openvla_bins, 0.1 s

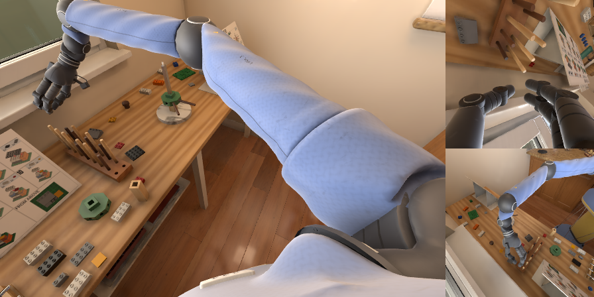R -652 -161 738, -58 77 27, 6 37 -93, 18, tips 0 -21 176, 15 20 178, -15 20 178. Base. Camera 686, 0 -65 -76

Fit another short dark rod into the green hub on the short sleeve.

128 130 131 127 129 128 30 128 128 128 128 128 128 128 128 128 128 128 128
